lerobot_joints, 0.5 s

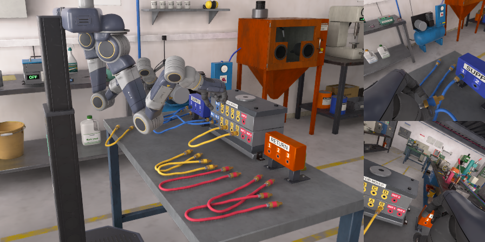R joints 40 29 29 111 44 -107 -31, 398 -448 1106, 37 20 -91, 92 -16 35, 20, tips 15 23 124, 16 71 126, 6 44 74, -10 40 66, -21 39 59. L joints -44 11 -3 112 -51 -115 109, 402 93 1007, 46 -10 -88, -21 -98 0, 5, tips 18 -33 125, 15 -60 126, 7 -45 63, -10 -43 56, -22 -42 51. Torso joints 679. Base. Camera -231 -1541 1445, 39 87 -31, 91 -41 0
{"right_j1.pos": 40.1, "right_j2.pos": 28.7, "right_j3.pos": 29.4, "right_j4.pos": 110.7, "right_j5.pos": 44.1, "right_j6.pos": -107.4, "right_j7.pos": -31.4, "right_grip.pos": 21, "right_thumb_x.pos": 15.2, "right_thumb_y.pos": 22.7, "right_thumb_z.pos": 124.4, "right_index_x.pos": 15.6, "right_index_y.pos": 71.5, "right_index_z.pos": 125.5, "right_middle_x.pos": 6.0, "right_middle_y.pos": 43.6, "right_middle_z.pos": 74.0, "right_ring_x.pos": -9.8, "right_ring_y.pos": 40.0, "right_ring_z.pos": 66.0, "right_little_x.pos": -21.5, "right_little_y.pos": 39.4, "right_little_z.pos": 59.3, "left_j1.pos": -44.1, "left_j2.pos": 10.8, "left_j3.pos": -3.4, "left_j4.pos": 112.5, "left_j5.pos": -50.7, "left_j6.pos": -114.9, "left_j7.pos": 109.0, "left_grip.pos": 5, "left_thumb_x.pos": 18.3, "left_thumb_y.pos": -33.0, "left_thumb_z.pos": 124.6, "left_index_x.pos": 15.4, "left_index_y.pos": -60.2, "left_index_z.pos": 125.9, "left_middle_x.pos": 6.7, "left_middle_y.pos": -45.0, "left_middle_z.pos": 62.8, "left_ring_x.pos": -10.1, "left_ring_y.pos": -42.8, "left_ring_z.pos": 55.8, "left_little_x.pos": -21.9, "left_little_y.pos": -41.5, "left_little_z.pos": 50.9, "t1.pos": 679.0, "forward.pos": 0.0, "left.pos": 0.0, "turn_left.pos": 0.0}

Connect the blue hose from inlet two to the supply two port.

{"right_j1.pos": 40.1, "right_j2.pos": 28.6, "right_j3.pos": 29.5, "right_j4.pos": 110.9, "right_j5.pos": 44.2, "right_j6.pos": -107.5, "right_j7.pos": -31.4, "right_grip.pos": 20, "right_thumb_x.pos": 15.3, "right_thumb_y.pos": 23.6, "right_thumb_z.pos": 123.7, "right_index_x.pos": 15.5, "right_index_y.pos": 71.7, "right_index_z.pos": 124.7, "right_middle_x.pos": 5.9, "right_middle_y.pos": 43.8, "right_middle_z.pos": 74.2, "right_ring_x.pos": -9.8, "right_ring_y.pos": 40.0, "right_ring_z.pos": 66.1, "right_little_x.pos": -20.9, "right_little_y.pos": 39.4, "right_little_z.pos": 58.6, "left_j1.pos": -40.7, "left_j2.pos": 25.0, "left_j3.pos": 5.6, "left_j4.pos": 83.2, "left_j5.pos": -49.5, "left_j6.pos": -104.8, "left_j7.pos": 121.1, "left_grip.pos": 0, "left_thumb_x.pos": 18.7, "left_thumb_y.pos": -53.7, "left_thumb_z.pos": 117.9, "left_index_x.pos": 19.1, "left_index_y.pos": -38.8, "left_index_z.pos": 117.8, "left_middle_x.pos": 6.7, "left_middle_y.pos": -45.1, "left_middle_z.pos": 62.8, "left_ring_x.pos": -10.5, "left_ring_y.pos": -42.4, "left_ring_z.pos": 56.3, "left_little_x.pos": -21.1, "left_little_y.pos": -40.7, "left_little_z.pos": 51.6, "t1.pos": 679.3, "forward.pos": 0.1, "left.pos": 0.0, "turn_left.pos": 0.0}
